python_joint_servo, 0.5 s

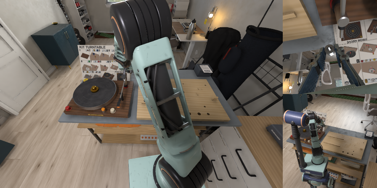R joints -29 31 -15 101 -39 18 58, 679 115 157, 62 -13 -77, 11 99 -8, 27. Torso joints 356. Base. Camera -2 124 641, 66 -9 -74, -14 -99 0
arm.servo_j([-0.509, 0.540, -0.259, 1.755, -0.682, 0.320, 1.008])
arm.gripper.move(0.027)
torso.move(0.356)
base.move(0.000, 0.000, 0.000)

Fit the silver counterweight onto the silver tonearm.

arm.servo_j([-0.831, 0.693, -0.586, 1.779, -0.759, 0.148, 1.400])
arm.gripper.move(0.017)
